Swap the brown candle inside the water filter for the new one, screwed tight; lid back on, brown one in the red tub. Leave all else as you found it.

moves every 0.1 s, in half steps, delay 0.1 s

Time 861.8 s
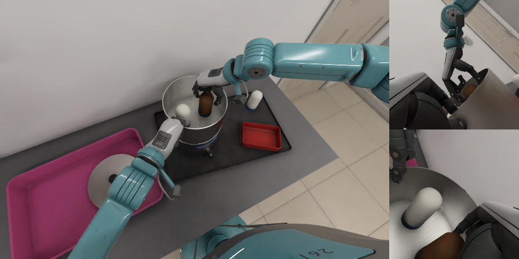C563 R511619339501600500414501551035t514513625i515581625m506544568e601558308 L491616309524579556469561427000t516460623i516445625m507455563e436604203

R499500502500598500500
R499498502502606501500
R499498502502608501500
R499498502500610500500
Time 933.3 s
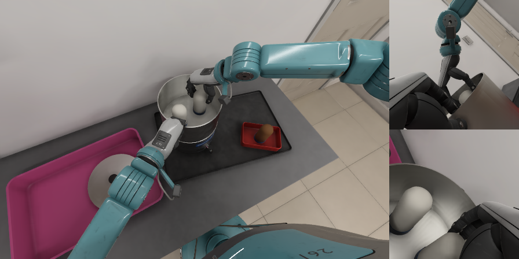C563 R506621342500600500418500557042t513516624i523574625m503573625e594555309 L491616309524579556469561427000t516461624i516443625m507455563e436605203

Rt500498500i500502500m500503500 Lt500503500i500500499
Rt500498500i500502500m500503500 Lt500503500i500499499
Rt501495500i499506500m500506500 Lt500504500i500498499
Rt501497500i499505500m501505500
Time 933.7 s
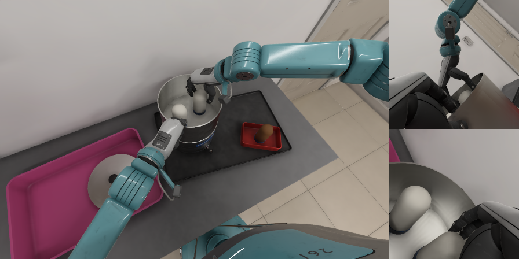C563 R506621343500600500418500557047t513514624i523577625m503577625e594555309 L491616309524579556469561427001t516464624i516442625m507455563e436605203

Rt501499500i498503500 Lt500501500
Rt501500500 Lt500501500i500498500m500501504
R499490497 L500490500t499508501i499492501
R499474497t501500500e501478503 L500476500t499514501i499487501m500501508
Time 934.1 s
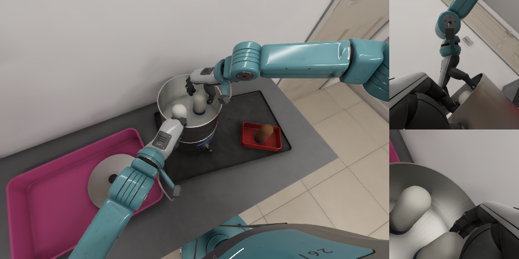C563 R506621343500600500418500557054t514512624i521581626m504581625e594555309 L491616309524579556469561427004t516467624i516439624m507456565e436605203

R502448501 L488464497497498496500t499518501i499483501m500500505
R504420500500498500500 L468464487492494494500t500513500m500499504
R519414487503492504500 L446486479485490489500m500500504
R544430472508482511500 L428520471481488484500
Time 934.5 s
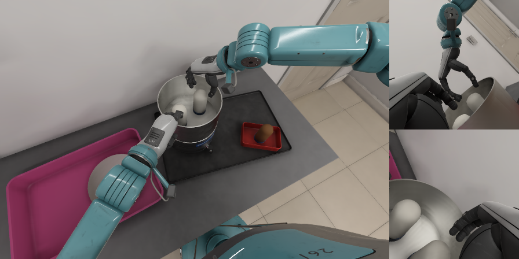C563 R507608342499600501417499556054t515512624i521581626m504581625e596549310 L487609307525580554473559424031t515484625i515422626m507456571e434602203

R567454461515476516500 L419548467477486483500
R578474457516472518500 L417556466477484483500
R578486455516472518500e617502466 L414556467476484480500
R578490455516472518500 L411556468476484480500
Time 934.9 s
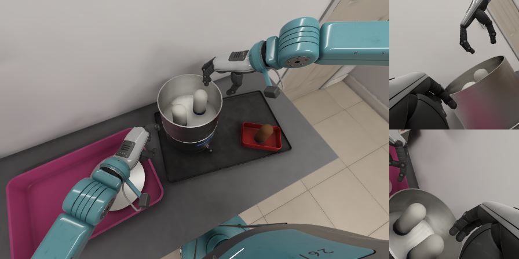C563 R520599335487599510410484540054t515512624i521581626m504581625e616546307 L470619300530585544489549413032t515486624i515421626m507456574e426595193

R579492453516470518500 L412558466475484482500
R579494453516470518500 L417558466477484483500
R576492456514470518500 L418556468477484483500
R571494460514472518500 L419554469477486483500
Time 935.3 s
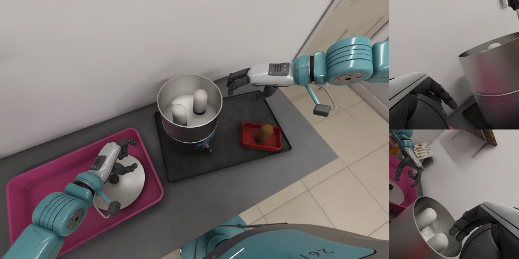C563 R536596325471594518407468518054t515512624i521581626m504581625e639547297 L453631292538586533505534406032t515486624i515421626m507456574e418583186

R562494467512478517500 L417554470476484485500
R547496475509484513500 L413556468476484485500e494488495
R530496483507488508500 L414556467477484483500e507514490
R515498492 L419554467478486481500
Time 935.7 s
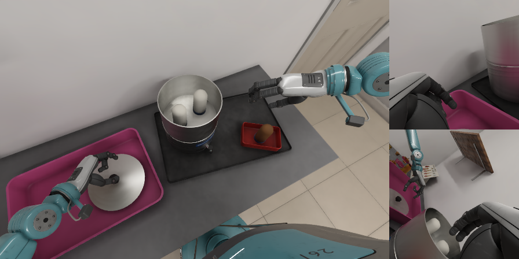C563 R547595319458589521410457501054t515512624i521581626m504581625e653548284 L435642285545586523519516403032t515486624i515421626m507456574e414575186

L428548471481486484500
L447538477485490489500
L467524487490494493500
L485510493
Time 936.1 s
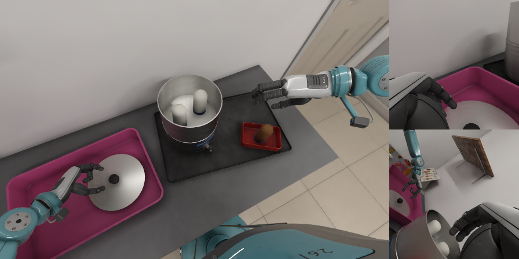C563 R548594318458588521410457499054t515512624i521581626m504581625e655548282 L422651279553583517528502404032t515486624i515421626m507456574e416580185

L496502498498498499500
L500500500
hold
Lt500498500i500502500
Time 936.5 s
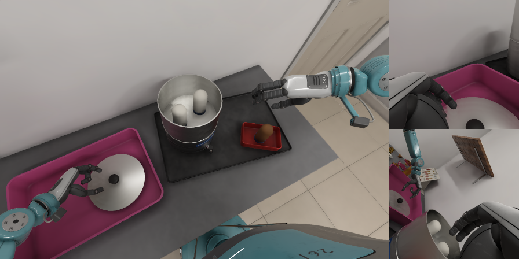C563 R548594318458588521410457499054t515512624i521581626m504581625e655548282 L421652279553583516529500404032t515486624i515421626m507456574e416581186

L507512503t500497500i500503500
L516528508t500492499i500507499m500500499
L524540511t500499500i500502500m499500500
L524544511t500494499i501506499m500500499
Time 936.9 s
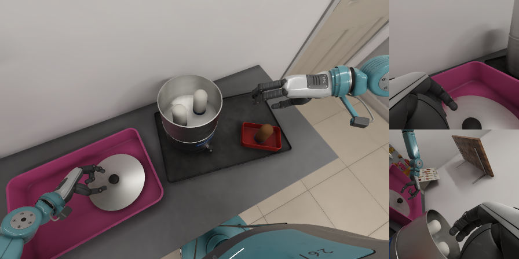C563 R548594318458588521410457499054t515512624i521581626m504581625e655548282 L423656280553583516529500404025t515481624i515425625m507456573e418583187

L521540507t500498500i500503500m500500501
L515534505t500493500i500504500
L510522502t500497501i500503501
Li500504500
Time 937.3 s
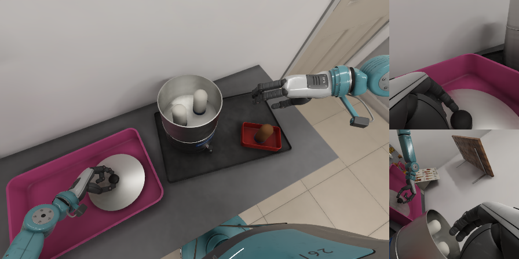C563 R548594318458588521410457499054t515512624i521581626m504581625e655548282 L427664282554583516529500404019t515477624i515429625m506457574e421589190

Lt500501500i500501500
Lt500495499i500505499m500500499
Lt501488497i501511497m500500497
L500494500t501484496i502515496
L500478500m500500497
L497454501t501485496i502515496m500500497
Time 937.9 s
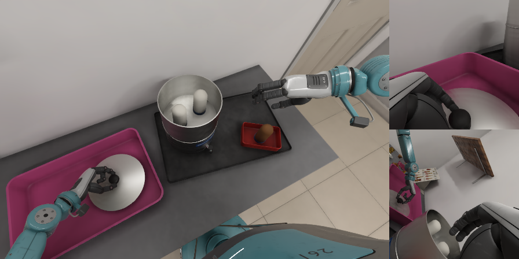C563 R548594318458588521410457499054t515512624i521581626m504581625e655548282 L427664281553583516529500404016t515475624i515431625m507456572e422590190

L497424501m500500497
L501402503m500500497e459426483
L506392505m500500497e460418486
L515394511e469426490
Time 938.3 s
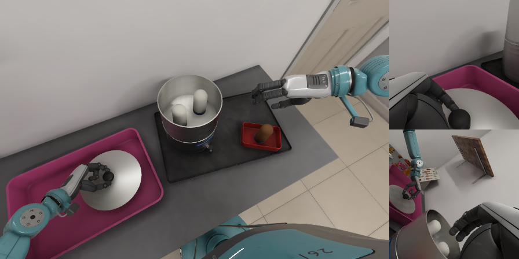C563 R548594318458588521410457499054t515512624i521581626m504581625e655548282 L427650282553583516529500404016t514475624i515431625m507456568e415579187

R500500500 L529400522501498498500t503485496m500500497e478442499
L543406531
L548410538501496498500
L552414540m500499498
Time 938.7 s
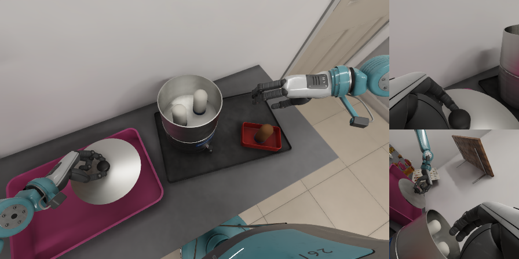C563 R548594318458588521410457499054t515512624i521581626m504581625e655548282 L433629286553583517530500405016t515475624i515431625m507456565e410566186

L555414543500496500500
L559418545500496500500
L561424548501496498500
L567432551
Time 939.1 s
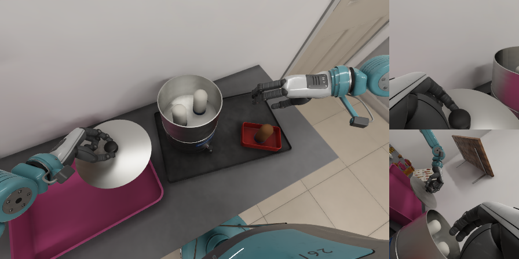C563 R548594318458588521410457499054t515512624i521581626m504581625e655548282 L444611295552583518533500405016t515475624i515431625m507455563e410567192

L574442554
L579452559
L581464562
L583474563500502500500
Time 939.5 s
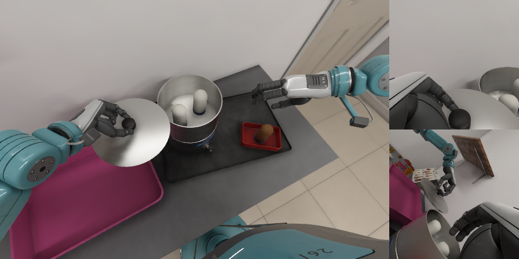C563 R548594318458588521410457499054t515512624i521581626m504581625e655548282 L459599306553583519533500406016t515475624i515431625m507455563e414575208

L583482563
L585488564500504500500
L588494563
L586496562503504499500e558504580
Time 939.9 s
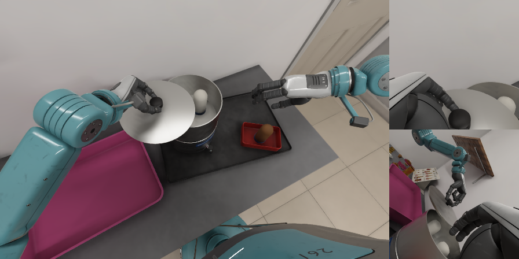C563 R548594318458588521410457499054t515512624i521581626m504581625e655548282 L477595320553583517532500405016t515475624i515431625m507455563e423580228

L582498560503504499500
L569506552
L544518534
L519524516
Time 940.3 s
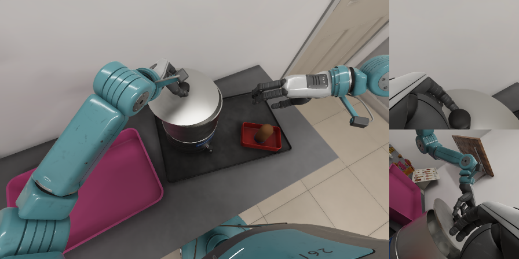C563 R548594318458588521410457499054t515512624i521581626m504581625e655548282 L494595333553583516529500404016t515475624i515431625m507455563e436581244

L505514503
L501504498
L500498500500502500500
hold
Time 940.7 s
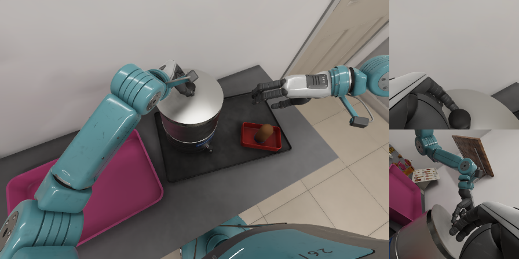C563 R548594318458588521410457499054t515512624i521581626m504581625e655548282 L496599334554583517530500404016t515475624i515431625m507455563e438582245

L498498499500500500500
hold
hold
L503500499
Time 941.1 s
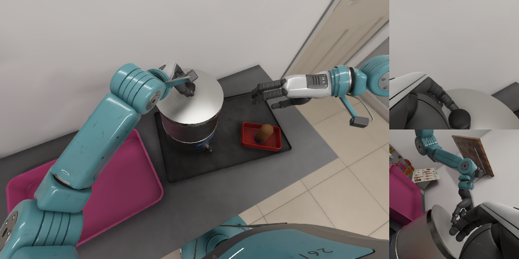C563 R548594318458588521410457499054t515512624i521581626m504581625e655548282 L496599335553583516529500404016t515475624i515431625m507455563e438582245

L505504498
L505508498
L503510499
L500512500
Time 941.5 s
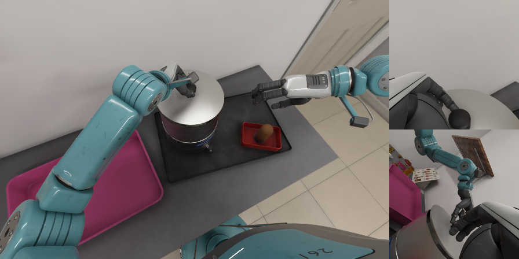C563 R548594318458588521410457499054t515512624i521581626m504581625e655548282 L497600334554583516529500404016t515475624i515431625m507455563e439583245

L500514500
L500514500
L500512500
L498510499
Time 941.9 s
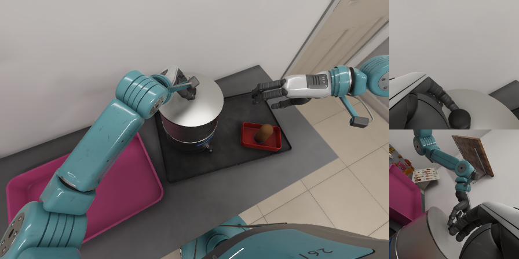C563 R548594318458588521410457499054t515512624i521581626m504581625e655548282 L497603334553583516529500404016t515475624i515431625m507455563e439584244

L498508499
L498504499
hold
hold
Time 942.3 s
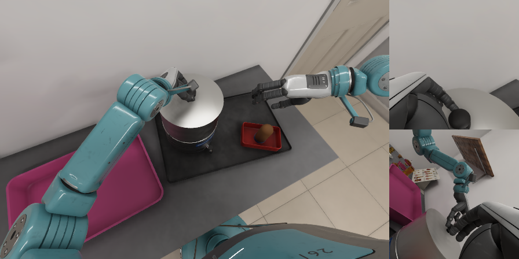C563 R548594318458588521410457499054t515512624i521581626m504581625e655548282 L497605334554583517529500404016t515475624i515431625m507455563e439585244

L500502500t501491498i501509498
Lt500498500i500502500
Lt500501500i500499500
Lt500501500i500499500
Lt500502500i500498500
Lt500502500i500498500
L500500500t500504500i500496500
Li500497500m500501503
Lt500503500m500501506
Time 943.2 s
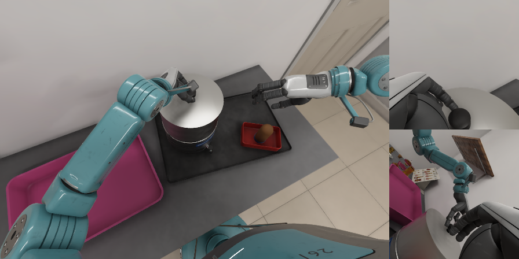C563 R548594318458588521410457499054t515512624i521581626m504581625e655548282 L497605334553583516529500404022t515478624i515427625m507455563e439585244

Li500499500m500500506
L498494499t500504500i500496500m500500506
L495478497t500510500i500491500m500500505
L485458493m500500504
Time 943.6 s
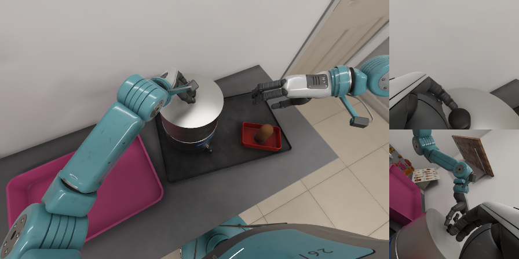C563 R548594318458588521410457499054t515512624i521581626m504581625e655548282 L497605334553583516529500404027t515482624i515424625m507456570e439585244

L477434483
L469422468i500498500e463464489
L462426449m500500501e452466475
L463444441e452474465
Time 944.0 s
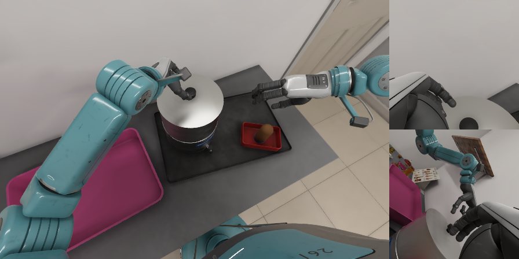C563 R548594318458588521410457499054t515512624i521581626m504581625e655548282 L492592331553583517529500404039t515490624i515416625m507456573e434580243

L470462451
L481476469
L493490486
hold
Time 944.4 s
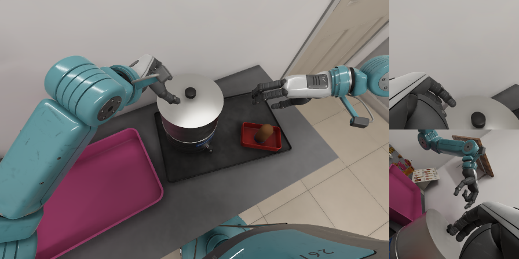C563 R548594318458588521410457499054t515512624i521581626m504581625e655548282 L486583321553583517529501404040t515491624i515416625m507456574e426576237

hold
hold
hold
hold
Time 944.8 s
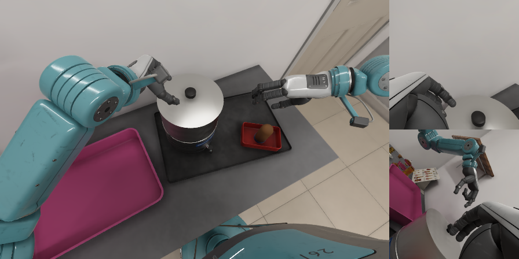C563 R548594318458588521410457499054t515512624i521581626m504581625e655548282 L486583320553583516529500404040t515491624i515416625m507456574e426575236

hold
hold
hold
hold
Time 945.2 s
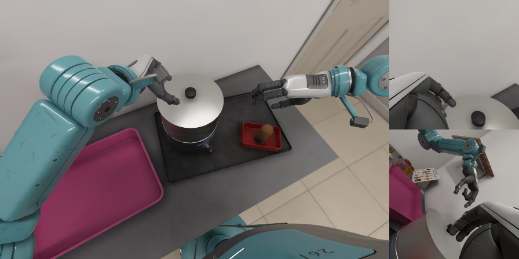C563 R548594318458588521410457499054t515512624i521581626m504581625e655548282 L486583320553583516529500404040t515491624i515416625m507456574e426575236

done
